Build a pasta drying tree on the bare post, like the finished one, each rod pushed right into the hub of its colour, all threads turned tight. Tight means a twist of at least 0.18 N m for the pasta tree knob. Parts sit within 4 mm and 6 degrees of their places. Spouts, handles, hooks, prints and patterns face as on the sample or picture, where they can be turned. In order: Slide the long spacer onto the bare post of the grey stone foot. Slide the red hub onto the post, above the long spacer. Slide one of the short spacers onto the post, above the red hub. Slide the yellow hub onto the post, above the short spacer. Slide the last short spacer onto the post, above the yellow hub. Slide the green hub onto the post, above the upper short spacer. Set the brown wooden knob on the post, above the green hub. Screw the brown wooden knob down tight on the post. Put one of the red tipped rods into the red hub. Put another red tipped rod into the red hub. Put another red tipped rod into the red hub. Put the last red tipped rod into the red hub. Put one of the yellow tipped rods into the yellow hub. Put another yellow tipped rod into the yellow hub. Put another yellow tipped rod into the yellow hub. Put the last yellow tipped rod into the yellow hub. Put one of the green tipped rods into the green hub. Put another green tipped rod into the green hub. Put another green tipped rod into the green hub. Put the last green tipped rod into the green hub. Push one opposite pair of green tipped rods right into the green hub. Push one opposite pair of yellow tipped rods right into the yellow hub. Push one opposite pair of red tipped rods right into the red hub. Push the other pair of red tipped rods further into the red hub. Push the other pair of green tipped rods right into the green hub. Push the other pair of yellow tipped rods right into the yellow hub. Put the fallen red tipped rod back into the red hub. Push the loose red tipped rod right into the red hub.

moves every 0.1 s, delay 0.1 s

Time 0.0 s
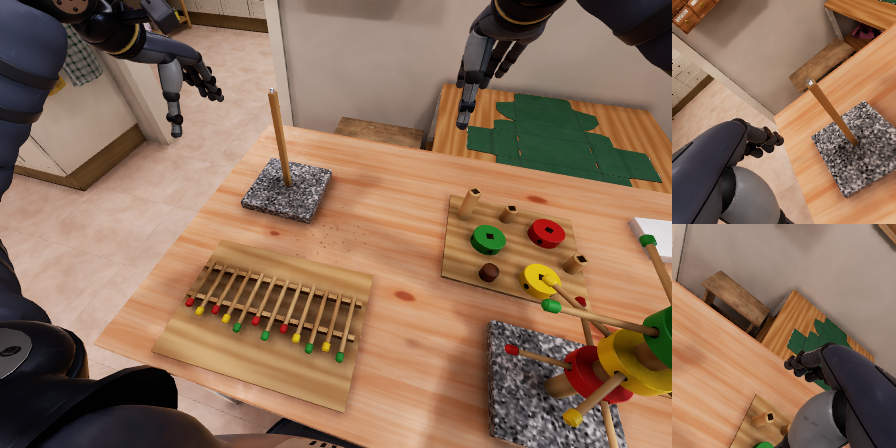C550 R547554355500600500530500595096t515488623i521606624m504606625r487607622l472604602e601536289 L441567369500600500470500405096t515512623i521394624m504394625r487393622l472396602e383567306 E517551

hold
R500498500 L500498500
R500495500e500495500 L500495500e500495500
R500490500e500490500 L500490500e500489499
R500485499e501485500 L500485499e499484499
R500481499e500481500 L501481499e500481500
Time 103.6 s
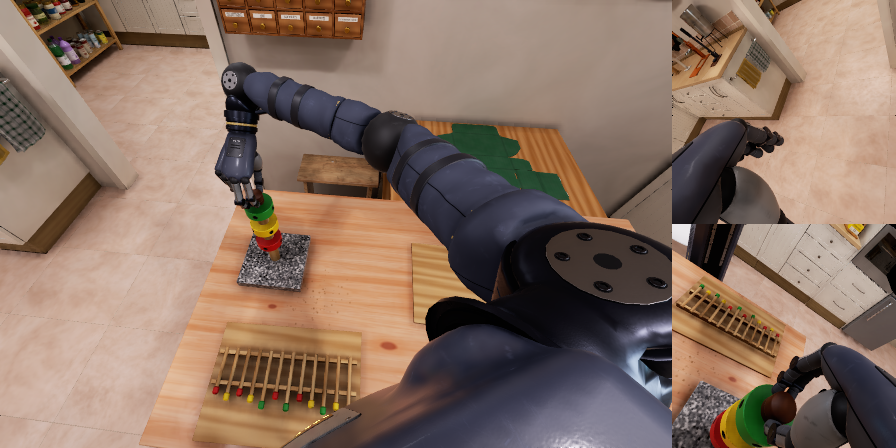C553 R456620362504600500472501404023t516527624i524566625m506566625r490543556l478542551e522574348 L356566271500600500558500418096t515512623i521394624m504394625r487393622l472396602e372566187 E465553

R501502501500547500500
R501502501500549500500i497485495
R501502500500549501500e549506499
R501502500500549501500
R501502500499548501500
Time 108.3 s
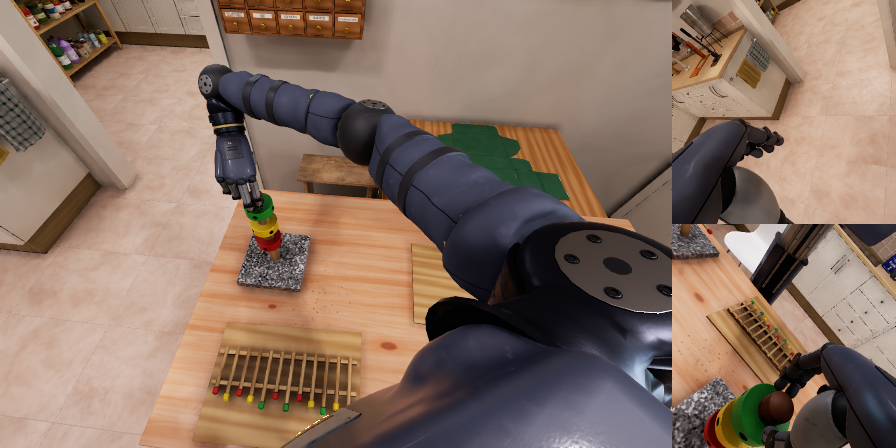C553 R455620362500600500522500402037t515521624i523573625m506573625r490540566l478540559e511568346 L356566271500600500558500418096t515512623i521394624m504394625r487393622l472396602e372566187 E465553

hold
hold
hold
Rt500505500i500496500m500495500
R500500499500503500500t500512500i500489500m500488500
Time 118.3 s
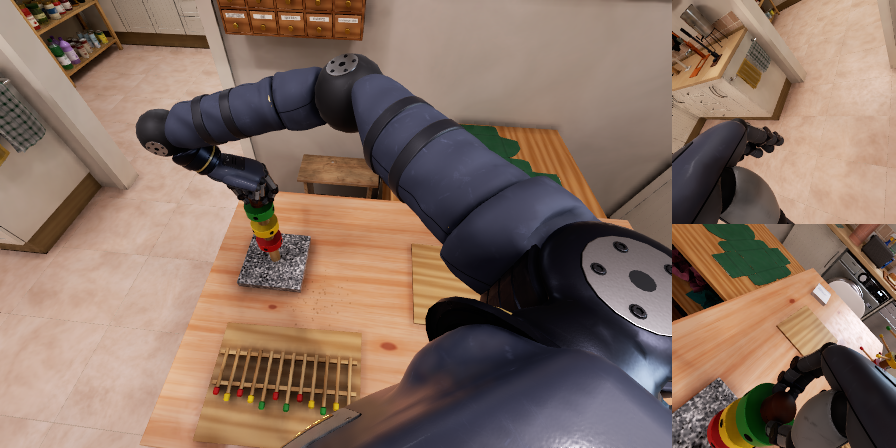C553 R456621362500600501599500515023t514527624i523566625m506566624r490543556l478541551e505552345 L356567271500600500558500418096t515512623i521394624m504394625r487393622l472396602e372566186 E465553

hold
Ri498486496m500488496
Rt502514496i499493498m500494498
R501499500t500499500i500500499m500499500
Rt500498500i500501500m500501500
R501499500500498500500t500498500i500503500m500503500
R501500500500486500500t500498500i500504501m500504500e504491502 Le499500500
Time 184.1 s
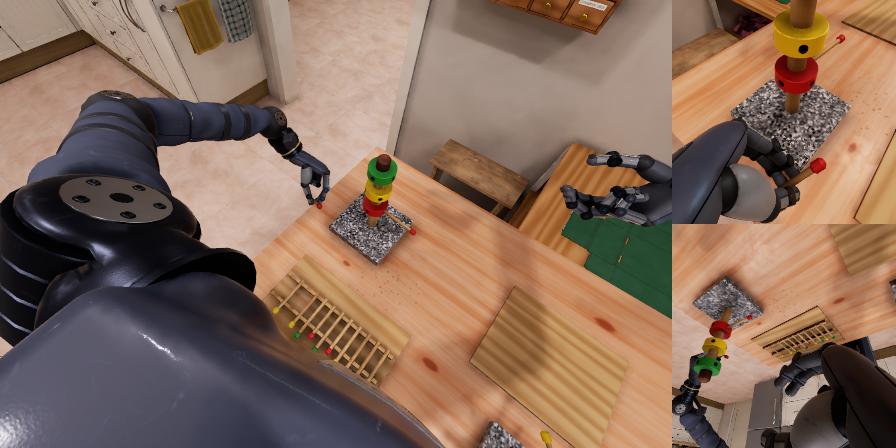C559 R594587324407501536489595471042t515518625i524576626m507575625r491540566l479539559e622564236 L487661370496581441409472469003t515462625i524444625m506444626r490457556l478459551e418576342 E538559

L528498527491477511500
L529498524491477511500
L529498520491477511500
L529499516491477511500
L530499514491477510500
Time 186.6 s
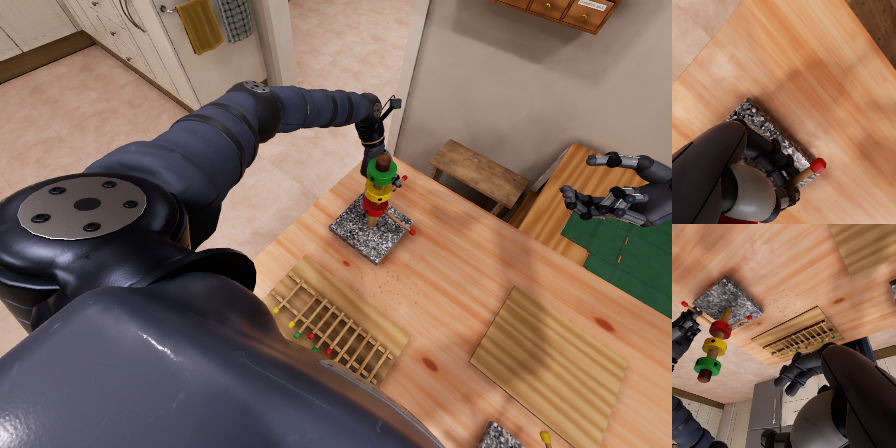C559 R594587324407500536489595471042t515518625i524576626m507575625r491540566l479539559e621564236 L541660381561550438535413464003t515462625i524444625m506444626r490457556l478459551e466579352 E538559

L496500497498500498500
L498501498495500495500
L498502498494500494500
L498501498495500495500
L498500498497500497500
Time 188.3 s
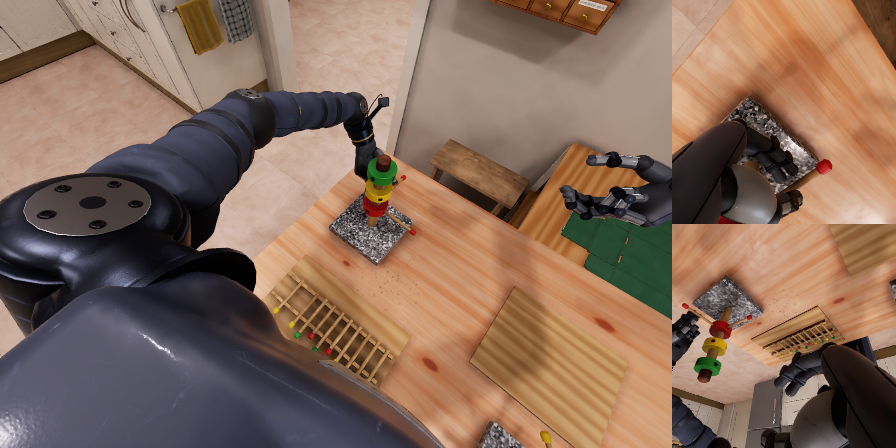C559 R594587324407501536489595471042t515518625i524576626m507575625r491540566l479539559e622564236 L538658382565539435526408471013t516467625i524439626m507439626r490457556l478459551e464581351 E538559

L479492507511517490500r500501506l500501503
L476492503512519489500r500501505l501502505e475494502
L475493498512519488500r500501505e470494501
L475494493512519487500r500500502e466496499
L476495488513519487500t500499500r500500502l500500501
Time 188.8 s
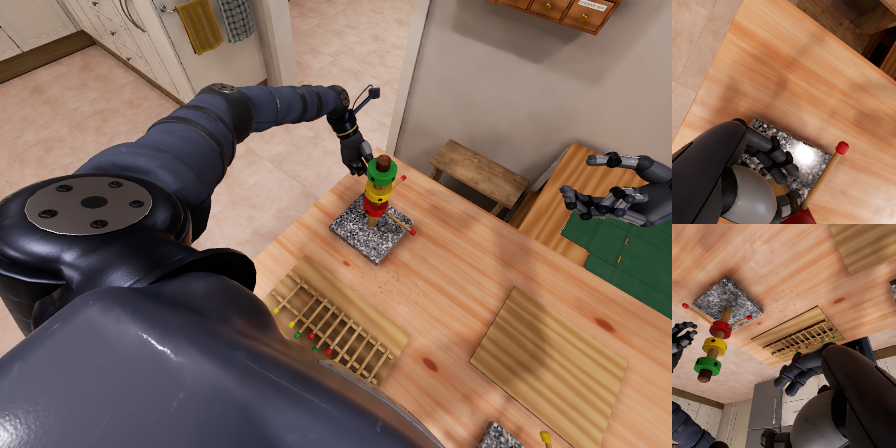C559 R594587324407500536489595471042t515518625i524576626m507575625r491540566l479539559e622564236 L526655384551542425496414450012t515467624i524440626m507440625r490460564l479461558e453579352 E538559

L478496485513519488500
L478496484513519488500
L479497481513519487500
L480498479513518487500
L481498477513518487500
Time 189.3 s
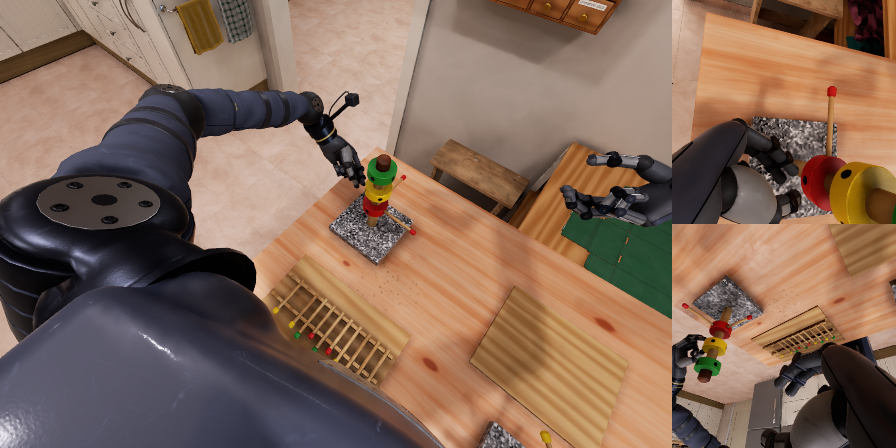C559 R594587324407500536489595471042t515518625i524576626m507575625r491540566l479539559e622564236 L513653376533551421457434439012t515466624i524440626m507440625r490460566l479461559e433578349 E538559

L481498475513519488500
L482499472513519488500
L484500470514518488500
L484501468514518489500
L485501466514519489500e479490490
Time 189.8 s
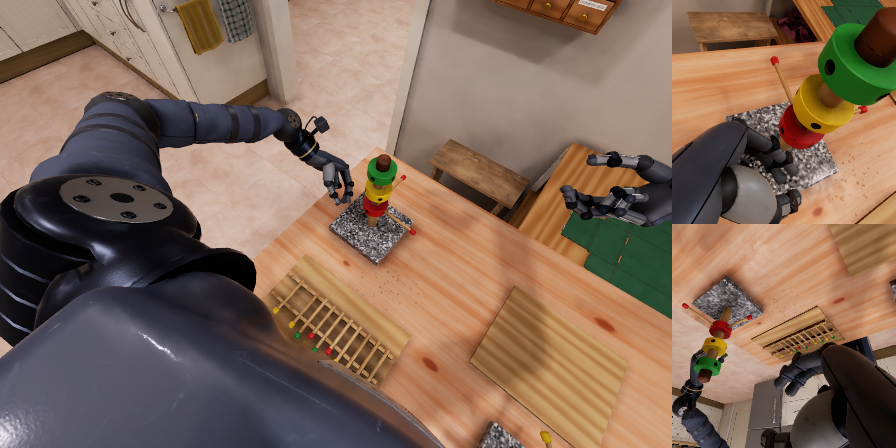C559 R594587324407500536489595471042t515518625i524576626m507575625r491540566l479539559e621564236 L503653361520565427424463447012t515466624i524440626m507440625r490460566l479461559e418576342 E538559

L486502464514519489500
L487503463514519490500
L489504460514520491500
L491504458514520491500
L491507457514520491500
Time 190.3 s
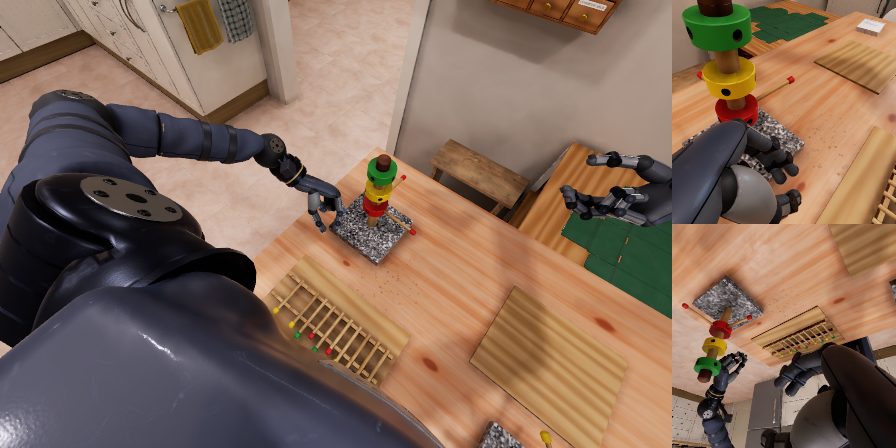C559 R594587324407500536489595471042t515518625i524576626m507575625r491540566l479539559e622564236 L495654344511579440406489469012t515466624i524440626m507440625r490460566l479461559e407571336 E538559

L492508456514520491500
L494509454513521492500
L496511454513521492500
L497514455513521492500
L498516455513521492500
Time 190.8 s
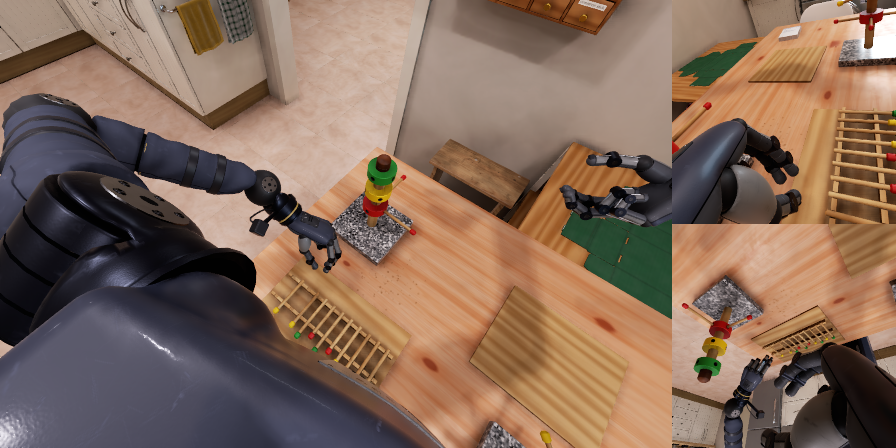C559 R594587324407500536489595471042t515518625i524576626m507575625r491540566l479539559e622564236 L490660318505592462401510512012t515466624i524440626m507440625r490460566l479461559e403571333 E538559

L500519457513520491500
L501522461512520490500e508519499
L502525468511519491500
L502525477510517492500
L500520486507512495500
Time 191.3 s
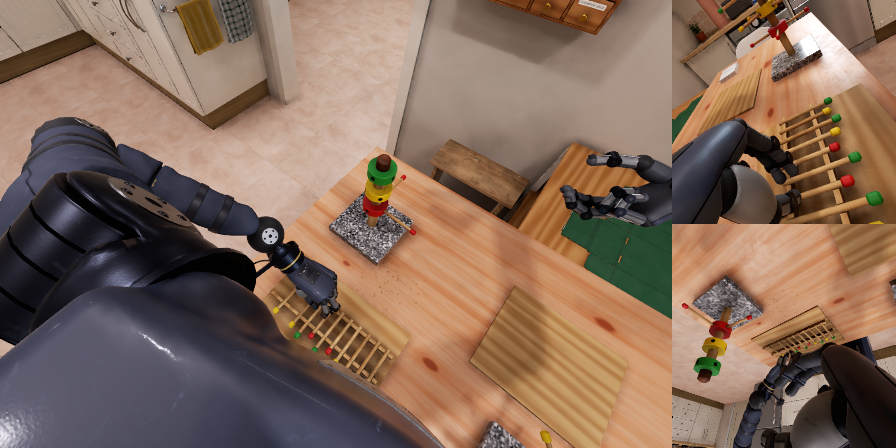C558 R594587324407501536489595471042t515518625i524576626m507575625r491540566l479539559e622564236 L490670298510598481414518548012t515466624i524440626m507440625r490460566l479461559e406580331 E538559

L500513495504506497500
L500506499
hold
L500499500500500500500
hold
L500500500
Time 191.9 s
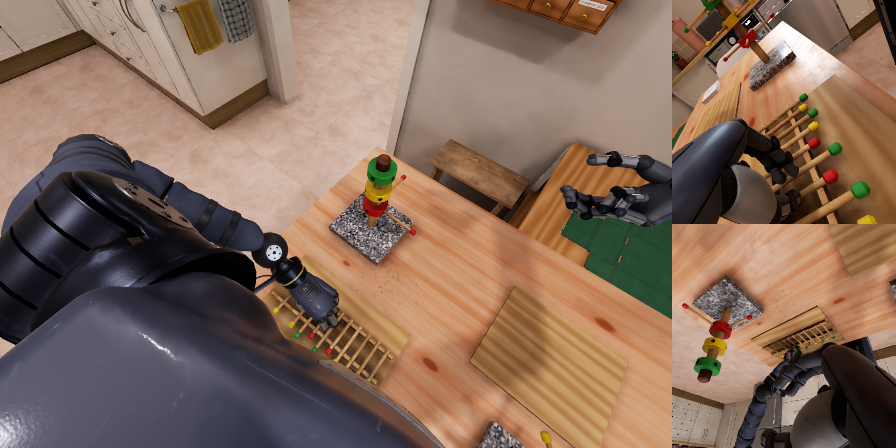C559 R594587324407501536489595471042t515518625i524576626m507575625r491540566l479539559e622564236 L491678293515598488424519562012t515466624i524440626m507440625r490460566l479461559e408585330 E538559

L500503501
L500507501
L499511500
L499512500
L499510500
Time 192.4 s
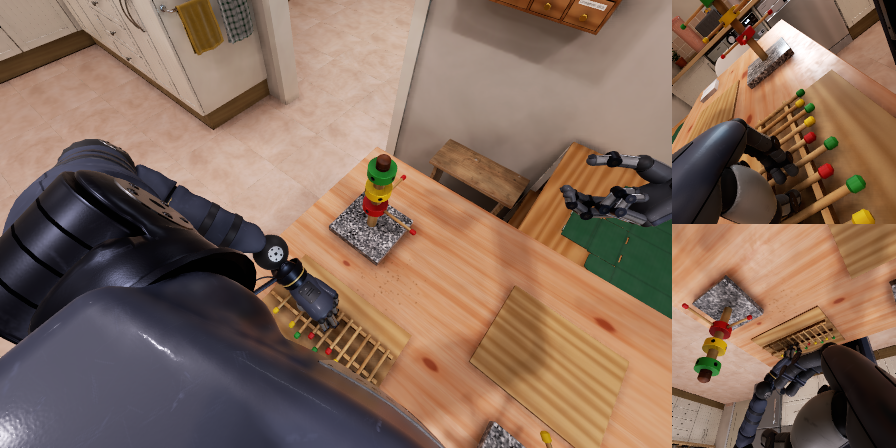C559 R594587324407501536489595471042t515518625i524576626m507575625r491540566l479539559e622564236 L491681294515598488424519562012t515466624i524440626m507440625r490460566l479461559e408587329 E538559

L500507500
L500503500500501500500
hold
Lt500501501
Lt500502501
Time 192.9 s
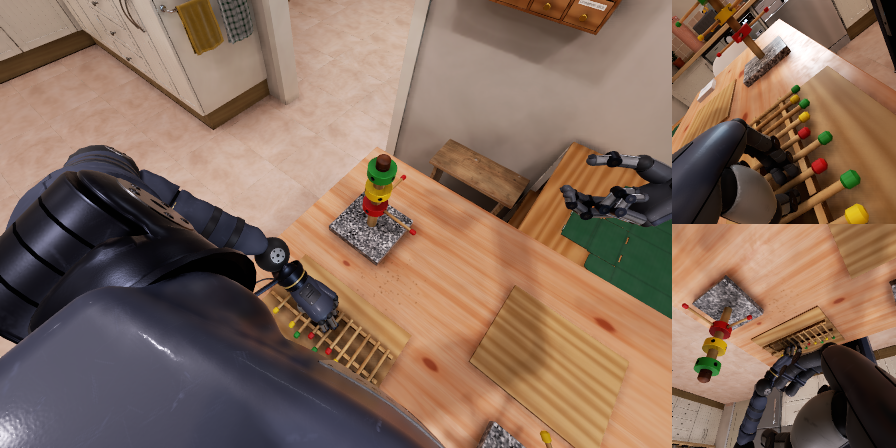C559 R594587324407500536489595471042t515518625i524576626m507575625r491540566l479539559e621564236 L490684294515598488425519563011t515466624i524440626m507440625r490460566l479461559e409589329 E538559

Lt500498501i499505500m500504500
L500500500500499500500t500495500i499506500m500505500
Lt500494500i500507500m500505500
L500500500t500497500i500505500m500506500
Lt500494498i499503498m500502499
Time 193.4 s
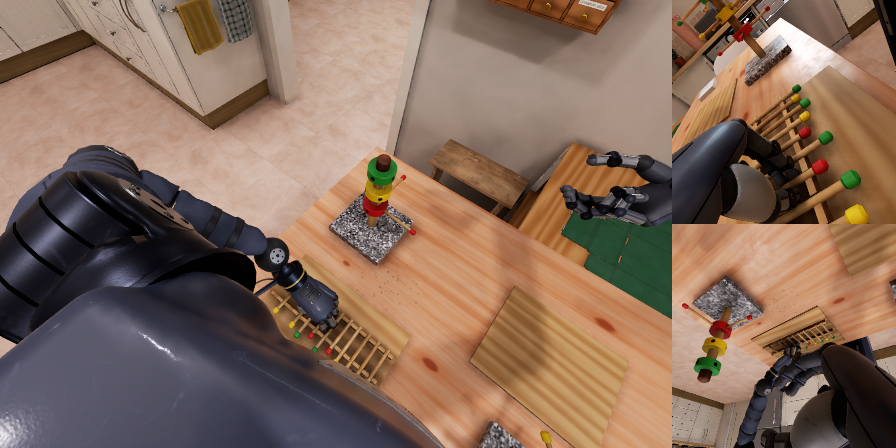C559 R594587324407500536489595471042t515518625i524576626m507575625r491540566l479539559e622564236 L491684294515598488424519562005t515464625i524444626m507443626r490460566l479461559e409589328 E538559

Lt501490496i498505497m499503497r500500498l500499498
Lt501486495i498506497m499504497r500500497l501500497
Ll501499497
Lt501488496r500500497l501499498
L500497500t502489496r500500497l501499498
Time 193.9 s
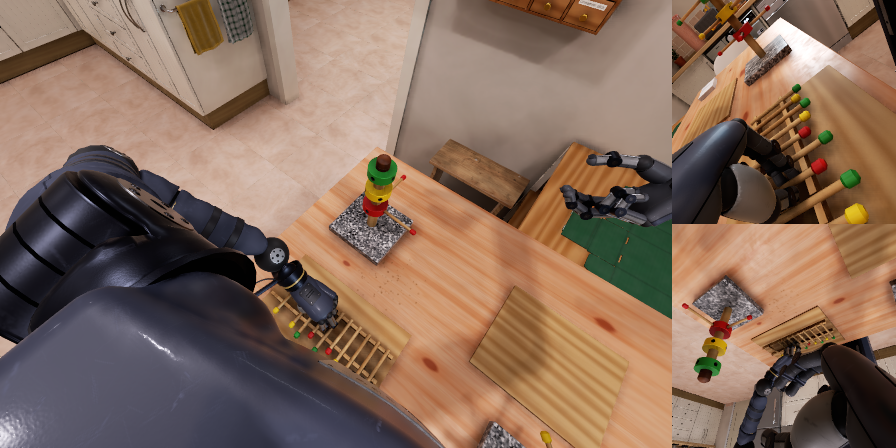C559 R594587324407501536489595471042t515518625i524576626m507575625r491540566l479539559e622564236 L491684294515598488424519562003t515462624i523444626m506444625r490460563l479460556e409589328 E538559

L500494500l500500498
L500491500r500500497l500500498
L500488500
L500487500r500499497l500499498
L500488500
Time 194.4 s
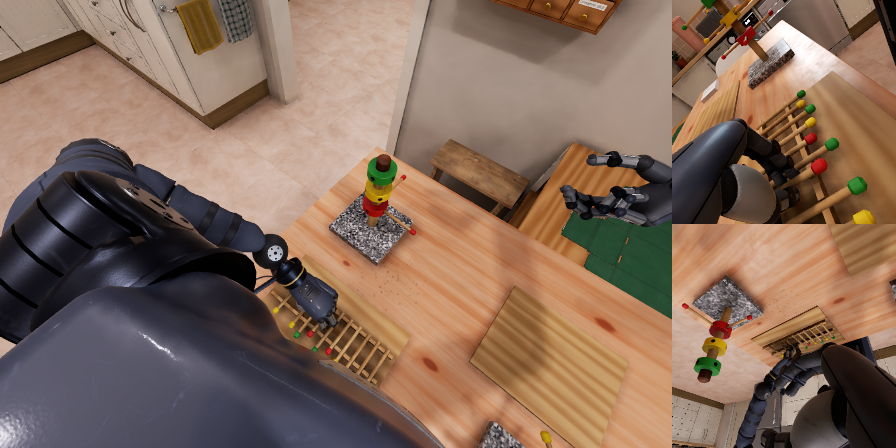C559 R594587324407500536489595471042t515518625i524576626m507575625r491540566l479539559e622564236 L491680294515598488424519562003t515462624i523444626m506444625r490460559l479460554e408587329 E538559

L500491499
L500495499r499499498l500499499
L500498500
hold
Lr500498499
hold
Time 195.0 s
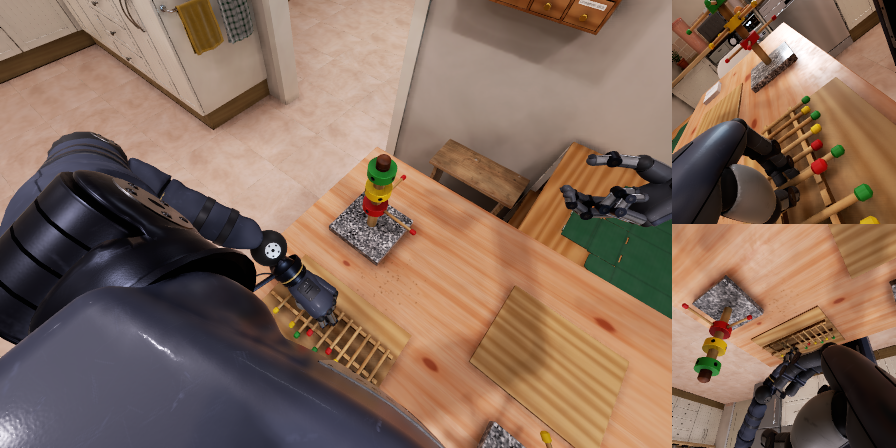C559 R594587324407500536489595471042t515518625i524576626m507575625r491540566l479539559e622564236 L491676294515598488424519562003t515462624i523444626m506444625r490457556l478458551e407584330 E538559

L500499501
L503496507498500499500
L508494517497501497500
L515494532497502495500
L521493545496503492500
L522491552495504491500e514510505
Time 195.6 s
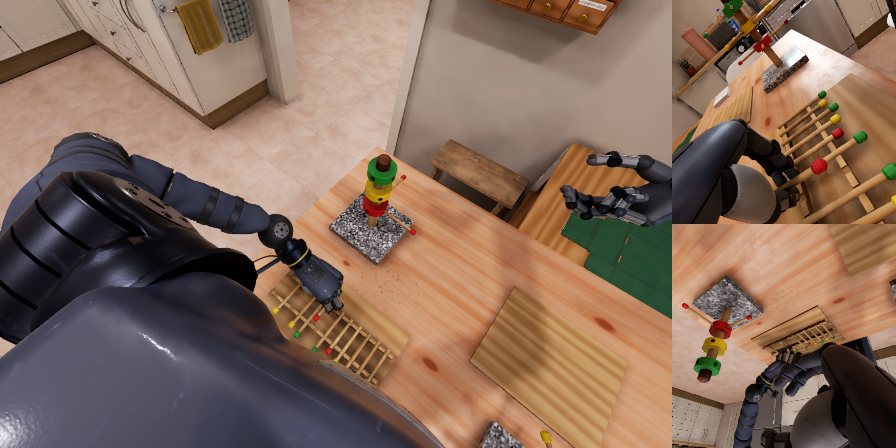C558 R594587324407501536489595471042t515518625i524576626m507575625r491540566l479539559e622564236 L496673304520597483427526563003t515462624i523444626m506444625r490457556l478458551e408585330 E538559

L520490554494504490500e519512507
L517489555492503489500e522515507
L514487554489502488500
L510484551485501487500
L506483547484501487500
